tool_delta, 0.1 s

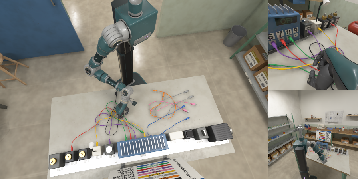R -63 1095 232, 26 91 -31, -78 1 -62, 5, tips 18 32 106, 18 61 108, 7 44 74, -10 40 66, -21 39 60. Base. Camera 1142, 1 92 39, 100 -1 0

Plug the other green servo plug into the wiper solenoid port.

R487497519500500497501t500500500i500500500m500500500r500501499l500500500 B500500500
